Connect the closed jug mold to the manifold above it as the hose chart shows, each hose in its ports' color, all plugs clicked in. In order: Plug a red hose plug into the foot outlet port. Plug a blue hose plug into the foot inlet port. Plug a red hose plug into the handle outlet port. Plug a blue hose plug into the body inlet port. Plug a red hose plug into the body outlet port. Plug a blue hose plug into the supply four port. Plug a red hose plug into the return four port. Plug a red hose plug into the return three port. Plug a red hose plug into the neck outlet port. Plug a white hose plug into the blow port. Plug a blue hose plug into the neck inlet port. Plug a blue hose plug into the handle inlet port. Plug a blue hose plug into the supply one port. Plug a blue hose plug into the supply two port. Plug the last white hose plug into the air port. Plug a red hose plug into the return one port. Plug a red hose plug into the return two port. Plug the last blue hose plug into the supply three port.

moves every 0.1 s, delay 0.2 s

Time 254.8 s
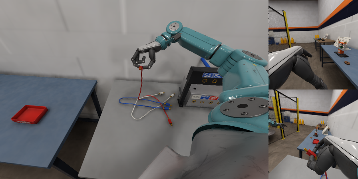C542 R505562359472575440404484525004t518533607i518560608m506545563e587548332 L352596217471570565596525515072t515512623i516394624m506456574e432585133 E458542

R481455486491508504500
R481455487491507503500
R481455487491507503500
R481455487491508504500
R481455486491508504500
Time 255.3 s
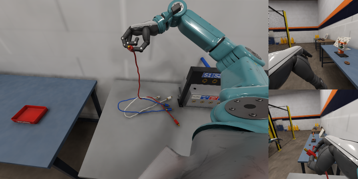C542 R495540352461565434409484539004t518534607i518560608m506545563e584547334 L352596217471570565596525515072t515512623i516394624m506456574e432585133 E458542

R481455486491508503500e488491507
R481455487491508503500
R482455487491508504500
R482455486491507504500
R481455486491507503500
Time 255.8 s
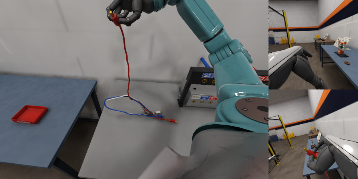C542 R484516345448551432417487554004t518534607i518560608m506545563e576543338 L352597218471570565596525515072t515512623i516394624m506456574e432585133 E458542

R481455486491508503500
R481454486491508504500
R481455486491508504500
R481456486491508503500
R482457486492508503500e479474501
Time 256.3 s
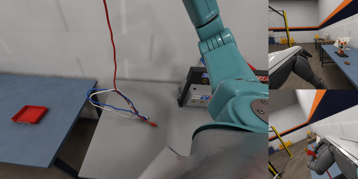C542 R473491338436536432426492566004t518534606i518560608m506545563e564534343 L352597218471570565596525515072t515512623i516394624m506456574e432585133 E458542

R483460487492507503500e481474499
R486466489493506503500e486476497
R489474492495505502500e488482497
R493482495497503502500
R496489496498502501500
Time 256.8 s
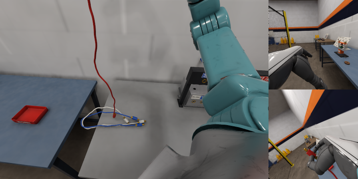C542 R464470332426524437435499576004t518534606i518560608m506545563e554521342 L352597218471570565596525515072t515512623i516394624m506456574e432585133 E458542

R498495498
hold
hold
hold
hold
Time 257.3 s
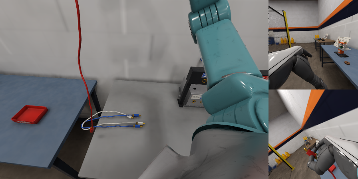C542 R462466330424521438437500577004t518534606i518560608m506545563e553519342 L352597218471570565596525515072t515512623i516394624m506456574e432585133 E458542

hold
hold
hold
hold
hold
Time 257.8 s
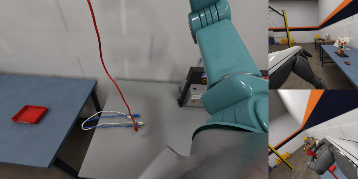C542 R462466330424521438437500577004t518534606i518560608m506545563e553519342 L352597218471570565596525515072t515512623i516394624m506456574e432585133 E458542

hold
hold
Rt501522484i505477482
hold
hold
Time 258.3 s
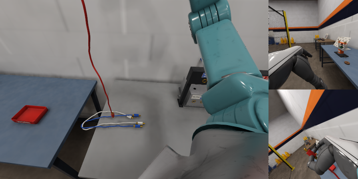C542 R462466330424521438437500577004t518534606i518560608m506545563e553519342 L352597218471570565596525515072t515512623i516394624m506456574e432585133 E458542

hold
hold
hold
hold
hold
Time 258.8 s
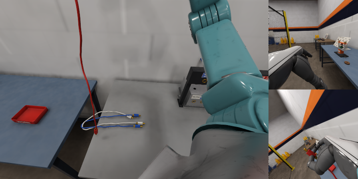C542 R462466330424521438437500577003t518534606i519560608m506545563e553519342 L352597218471570565596525515072t515512623i516394624m506456574e432585133 E458542

hold
hold
hold
hold
hold
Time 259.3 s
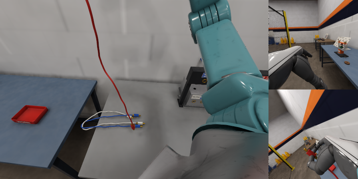C542 R462466330424521438437500577003t518534606i519560608m506545563e553519342 L352597218471570565596525515072t515512623i516394624m506456574e432585133 E458542

hold
hold
hold
hold
hold
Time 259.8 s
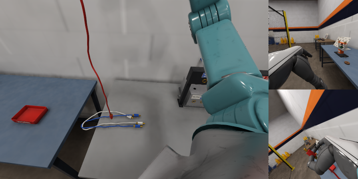C542 R462466330424521438437500577003t518534606i519560608m506545563e553519342 L352597218471570565596525515072t515512623i516394624m506456574e432585133 E458542

hold
hold
hold
hold
hold
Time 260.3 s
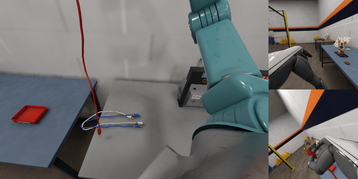C542 R462466330424521438437500577003t518534606i519560608m506545563e553519342 L352597218471570565596525515072t515512623i516394624m506456574e432585133 E458542

hold
hold
hold
hold
hold
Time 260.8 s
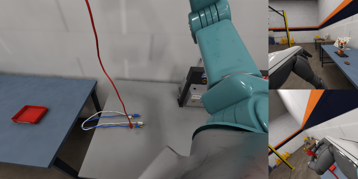C542 R462466330424521438437500577003t518534606i519560608m506545563e553519342 L352597218471570565596525515072t515512623i516394624m506456574e432585133 E458542

hold
hold
hold
hold
hold
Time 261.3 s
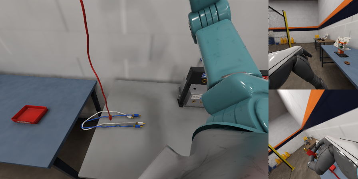C542 R462466330424521438437500577003t518534606i519560608m506545563e553519342 L352597218471570565596525515072t515512623i516394624m506456574e432585133 E458542

B500500496
B500501486
B501503473
B503504459
B504505448
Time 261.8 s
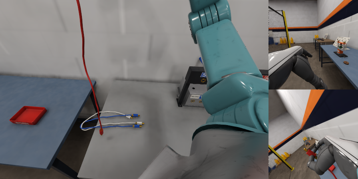C542 R462466330424521438437500577003t518534606i519560608m506545563e554519341 L352597218471570565596525515072t515512623i516394624m506456574e431585134 E458542

R500500501 B504505439
Rt501522485 B505506432
B505506428
B505506427
B505506429
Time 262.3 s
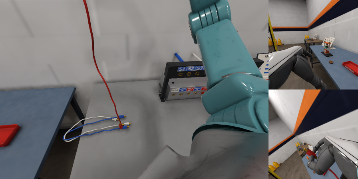C542 R463466330424521438437500578003t518534606i519560608m506545563e556519341 L352597218471570565596525515072t515512623i516394624m506456574e429585135 E458542

B504506433
B504506440
B503505449
B503503460
B502502473
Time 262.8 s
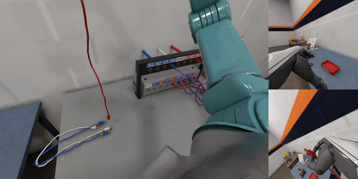C542 R463466330424521438437500578003t518534606i519560608m506545563e554519341 L352597218471570565596525515072t515512623i516394624m506456574e430585134 E458542

B501501487
hold
hold
hold
hold
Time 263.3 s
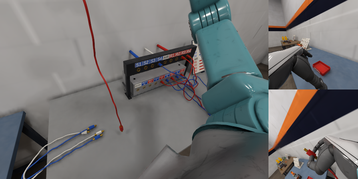C542 R463466330424521438437500577003t518534606i519560608m506545563e553519342 L352597218471570565596525515072t515512623i516394624m506456574e432585133 E458542

hold
hold
R500500499
R500500498
R500500497
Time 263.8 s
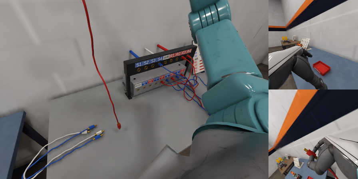C542 R462466330424521438437500577003t518534606i519560608m506545563e553519342 L352597218471570565596525515072t515512623i516394624m506456574e432585133 E458542

R500500496
R500500494
R500500490
R500500487
R500500485500499500500
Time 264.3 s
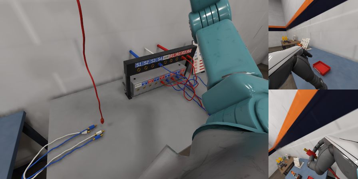C542 R462466328424521438437500577003t518534606i519560608m506545563e553519342 L352597218471570565596525515072t515512623i516394624m506456574e432585133 E458542

R500499483500497500500
R499499480500495500500
R499500478500493500500
R499500477500490500500
R499500477500488500500
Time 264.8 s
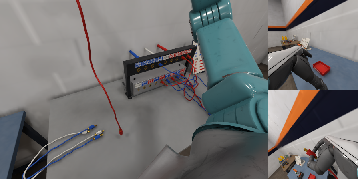C542 R462466317428521434432500573003t518534606i519560608m506545563e552518342 L352597218471570565596525515072t515512623i516394624m506456574e432585133 E458542

R499500478500487500500
R499500478500487500500
R499501477500487499500
R500504478500489499500
R501508479500492498500t500522486i505476481
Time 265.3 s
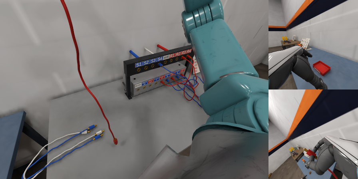C542 R462466306443521420418500558003t518534606i519560608m506545563e545519342 L352597218471570565596525515072t515512623i516394624m506456574e432585133 E458542

R502513480500496497500
R502519482500501496500
R503524485501505495500
R505527490501507494500e520500499
R506529494501509493500
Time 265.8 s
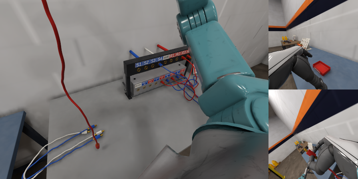C542 R463473295451524416414504552004t518534607i518560608m506545563e547521343 L352597218471570565596525515072t515512623i516394624m506456574e432585133 E458542

R507530499502510492500t500519488i505478483
R507530503502510492500t501522486i505476481
R507530508501510493500
R508530512501510493500t500520488i505478483
R509530516501511492500t500516491i504481486m500500499
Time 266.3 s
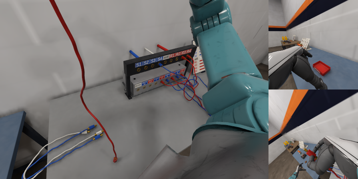C542 R466489294441532426426513566004t518534606i518560608m506545563e558522342 L352597218471570565596525515072t515512623i516394624m506456574e432585133 E458542

R510530519500511491500t499512493i503484489m500501498
R510530521499512490500t499510494i503486490
R510531523499512490500t499513493i503484489
R511530525499513489500t500515492i504482487m500499501
R512530527498513489500
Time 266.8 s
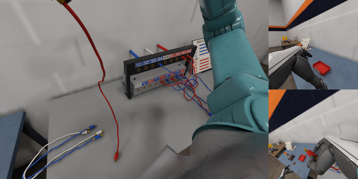C542 R471505304432542439444524579004t517533606i518560608m506546561e569527340 L352597218471570565596525515072t515512623i516394624m506456574e432585133 E458542

R512530530498513489500
R513530532498513489500
R513530533498513489500
R513530535498514489500t501518490i504480485
R513530536498514489500t502520488i505478483
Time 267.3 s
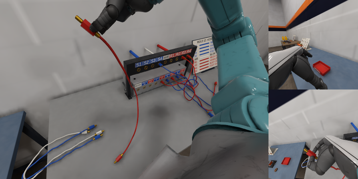C542 R477522320429553454470536588004t516533606i518560608m506545562e577531337 L352597218471570565596525515072t515512623i516394624m506456574e432585133 E458542

R513530536498513490500t502522486i505477481
R514530536498513490500
R514530537498514489500
R513530537498514489500
R513531536498513489500
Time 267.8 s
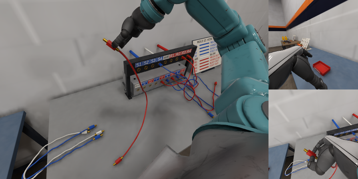C542 R486540342431566470503543590004t516533606i519560608m506545562e581535335 L352597218471570565596525515072t515512623i516394624m506456574e432585133 E458542

R513530537498513489500e499503502
R513530537498514489500e497502503
R514531535499514490500e496503502
R516531532500513489500
R519532528501512489500
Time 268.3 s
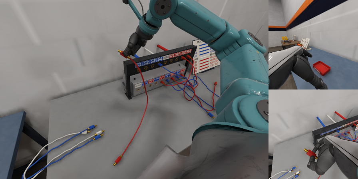C542 R494557362439578483533544584004t517533606i519560608m506545562e581537336 L352597218471570565596525515072t515512623i516394624m506456574e432585133 E458542

R523534523502512489500
R528535517503512489500
R532537511505511488500
R534537508506511488500
R535538507506511488500t502519489i504479483
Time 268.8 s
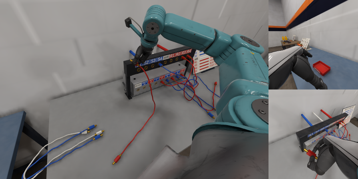C542 R508576374455589498558531575004t517533606i519560608m506545562e583541335 L352597218471570565596525515072t515512623i516394624m506456574e432585133 E458542

R535538507506510488500t501515492i503482487m500501498
R536538507506510488500t501510495i503486490
R536539507506510488500m500500499
R535539508506511488500m500500501
R534539508506511488500t501513493i504484489
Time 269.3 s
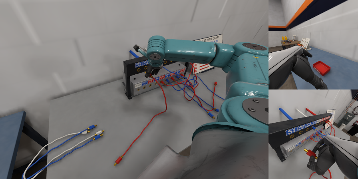C542 R526595378474596514575511566004t517533607i518559608m506546561e589544331 L352597218471570565596525515072t515512623i516394624m506456574e432585133 E458542

R534539508506510488500t501516491i504483487
R531538509505509489500t501518490i504481486m500499501
R526538511505508490500t502521488i505479484
R518539515504507492500t502523486i505477482e482512510
R509539519503505494500
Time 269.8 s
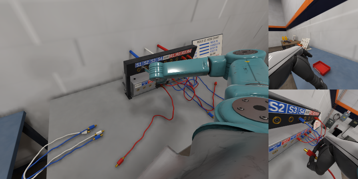C542 R544616383498597526585488551004t517533607i519559608m506545562e586550332 L352597218471570565596525515072t515512623i516394624m506456574e432585133 E458542

R499536523502503496500
R493536524
R489531525
R487527524
R488520520
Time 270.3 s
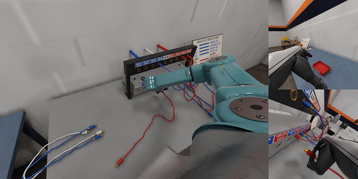C542 R547636394508595529587479544004t517533607i518559608m506545562e572559338 L352597218471570565596525515072t515512623i516394624m506456574e432585133 E458542

R490514515
R494508510
R497505506501500500500t502521487i505479483
Rt501518490i504482486m500501499
R499500501t500514493i503485490m500501498
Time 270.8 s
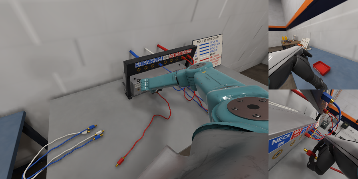C542 R542645403508595529587479544004t518533607i518559608m506545562e563564339 L352597218471570565596525515072t515512623i516394624m506456574e432585133 E458542

Rt500509495i503488492
Rm500500501
hold
Ri497489493
hold
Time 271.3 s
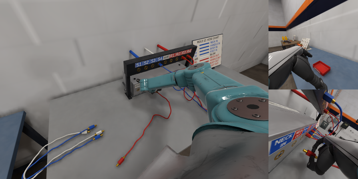C542 R542645403508595529587479544004t516532607i524558607m506546562e563565340 L352597218471570565596525515072t515512623i516394624m506456574e432585133 E458542

R500500501
R498500504499501500500
R495500508
R492500512499501500500
R492500514499501499500
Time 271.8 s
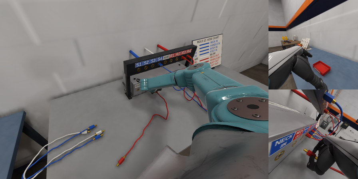C542 R541645405508595529587479544005t517533607i518559608m506546562e561565340 L352597218471570565596525515072t515512623i516394624m506456574e432585133 E458542

R492500513499501499500
R494500509
R497500505500501500500
R500500503
R500500501
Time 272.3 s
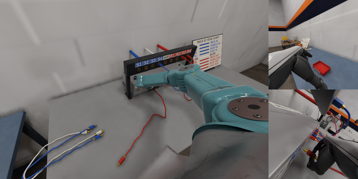C542 R538645410510596527588479543005t517533607i518559608m506546562e553567341 L352597218471570565596525515072t515512623i516394624m506456574e432585133 E458542

hold
hold
hold
R498500501
R497500501
R496500502
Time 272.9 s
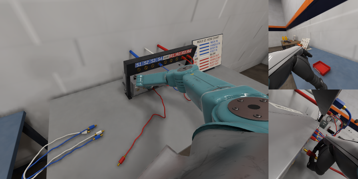C542 R538645411510596527588479542005t517533607i518559608m506546562e552567341 L352597218471570565596525515072t515512623i516394624m506456574e432585133 E458542

R498500503
R498499503
R498499502
R499500502
R500501502t501510494
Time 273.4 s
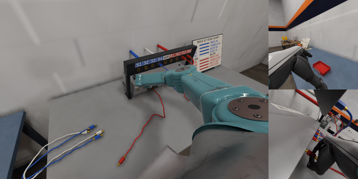C542 R536645412510596527588479542005t517533607i518559608m506546562e550568341 L352597218471570565596525515072t515512623i516394624m506456574e432585133 E458542

R499501502t501512494
R499500502t501514492i503486491
Rt502517491i504484489
Rt502519489i504482487
Rt503521487i505480485
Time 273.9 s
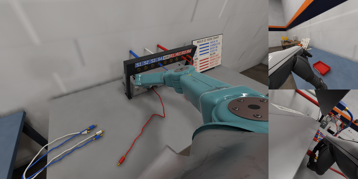C542 R536645413510596527588479542004t517533607i518559608m506546562e550568341 L352597218471570565596525515072t515512623i516394624m506456574e432585133 E458542

Rt503523485i505478484
hold
hold
R498499504
R497499506
R496499507501500501500
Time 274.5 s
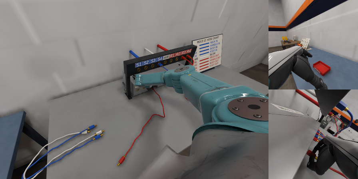C542 R536645413510596527588479542004t517533607i518559608m506546562e549568341 L352597218471570565596525515072t515512623i516394624m506456574e432585133 E458542

R495499506
hold
R496499505
hold
hold
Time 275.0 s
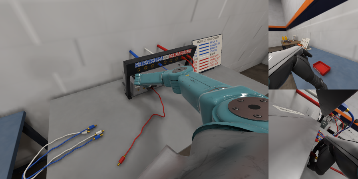C542 R535645414510596527588479542004t516533607i518559608m506546562e548569341 L352597218471570565596525515072t515512623i516394624m506456574e432585133 E458542

R496499506500500503500
R495498507499500505500
R494499508501500499500
R492499508504500494500
R492499508501500500500
R493499508497500507500
